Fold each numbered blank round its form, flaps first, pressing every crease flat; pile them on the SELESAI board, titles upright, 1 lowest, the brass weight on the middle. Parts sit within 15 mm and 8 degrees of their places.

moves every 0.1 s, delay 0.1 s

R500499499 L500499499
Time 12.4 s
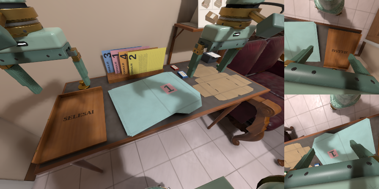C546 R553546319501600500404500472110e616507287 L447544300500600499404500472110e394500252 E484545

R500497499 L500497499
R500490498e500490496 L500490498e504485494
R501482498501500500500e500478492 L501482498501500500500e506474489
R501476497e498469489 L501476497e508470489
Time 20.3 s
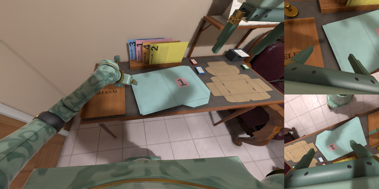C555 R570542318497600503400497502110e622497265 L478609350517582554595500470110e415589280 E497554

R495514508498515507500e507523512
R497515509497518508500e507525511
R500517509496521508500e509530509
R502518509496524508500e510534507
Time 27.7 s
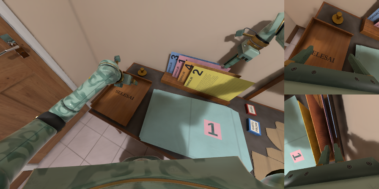C555 R620590363476597511545501589015e619545287 L478609350517582554595500470110e415590279 E497554

R500510499
R500505500
hold
hold
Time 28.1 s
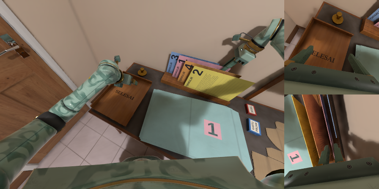C555 R620594363477597511545501589015e619548286 L478609350517582554595500470110e415590279 E497554

R500499499500500500485
hold
hold
hold
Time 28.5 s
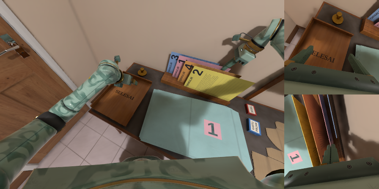C555 R620594363476597511545501589000e619548286 L478609350517582554595500470110e415590279 E497554

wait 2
R499498498
R498493497
R496476499501500502500
R490461503503500505500
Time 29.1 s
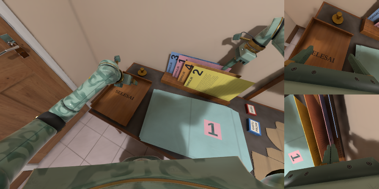C555 R619592363476597511545501589000e620547286 L478609350517582554595500470110e415590279 E497554

R475462511507500513500
R462470519511500521500
R458473522512500524500
R459470521513500525500
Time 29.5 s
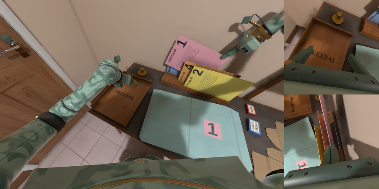C555 R607577369455587522545501589000e619544287 L478609350517582554595500470110e415590279 E497554

R461466520513500525500
R464462518513500525500
R468459516513501525500e491515506
R473457512513501524500
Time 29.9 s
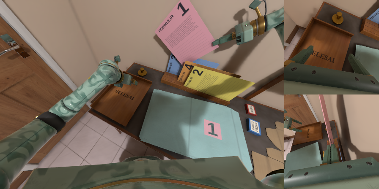C555 R591562377427558536545501589000e616549289 L478609350517582554595500470110e415590279 E497554

R475463501511500521500
R474472488508500516500
R472483473506500510500
R469491462504500506500
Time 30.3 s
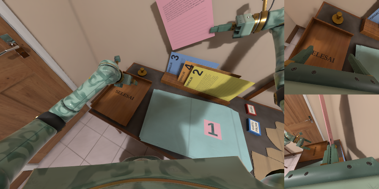C555 R579547376415530543546501589000e615558288 L478609350517582554595500470110e415590279 E497554

R467495457502499505500
R467496457502499504500e506529473
R467497457502499504500
R470497460502499504500
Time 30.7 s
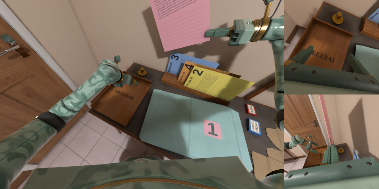C555 R565545358413523545546501589000e620571275 L478609350517582554595500470110e415589279 E497554

R481498475
R493499491
hold
hold
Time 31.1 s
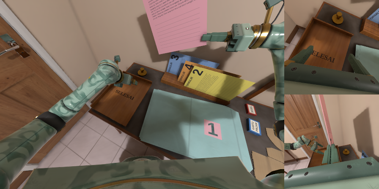C555 R558544349413520544545501589000e620577269 L478609350517582554595500470110e415589280 E497554

hold
R500500499500500501500 B494498495
B484495486
B473492475
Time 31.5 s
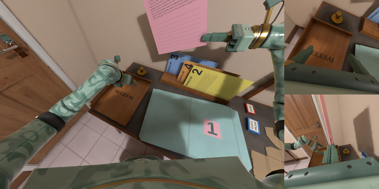C555 R559544349412520544545502589000e620576269 L478609350517582554595500470110e415589279 E497554

R502497495 B463490466
B454488460
B448486455
B444485450
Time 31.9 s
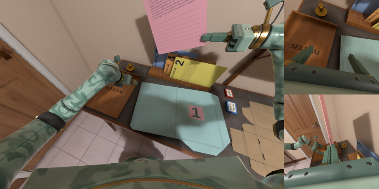C555 R559544349412519544545501589000e618577273 L478609350517582554595500470110e413589280 E497554

B442485448
B443485449
B446485452
B451486457
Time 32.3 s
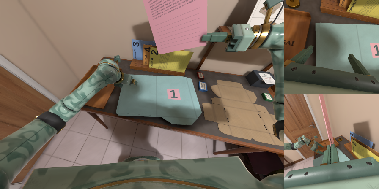C555 R559544349412519544545501589000e618577274 L478609350517582554595500470110e412590281 E497554

B459489463
B468491471
B478494481
B489497491
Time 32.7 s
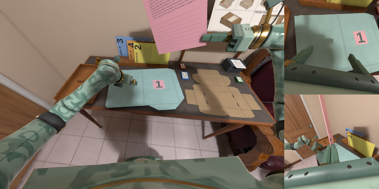C555 R559544349412519544545501589000e619577271 L478608350517582555595500470110e414590281 E497554

hold
hold
hold
hold
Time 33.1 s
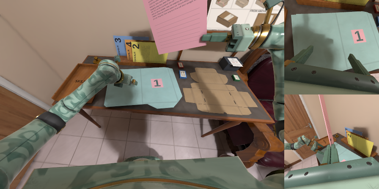C555 R558544349412519544545501589000e621577268 L478609350517582554595500470110e415589279 E497554

hold
hold
L502516514502501499490
L504532528504503498480
